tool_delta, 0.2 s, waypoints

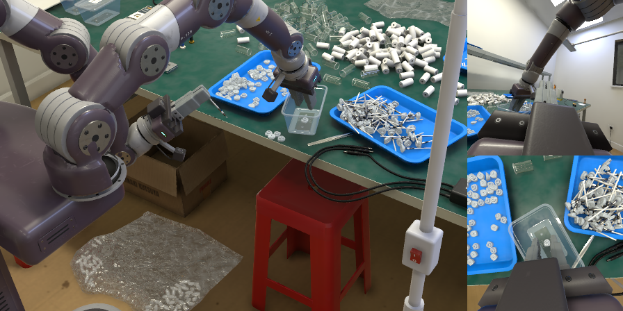R 116 841 1299, 23 91 34, 83 0 -56, 23. L -116 719 1160, 84 -53 10, 13 2 -99, 1. Camera 900, -4 61 79, 100 7 0

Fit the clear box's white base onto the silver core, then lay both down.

R488500525501499499500 L500500500500500500499
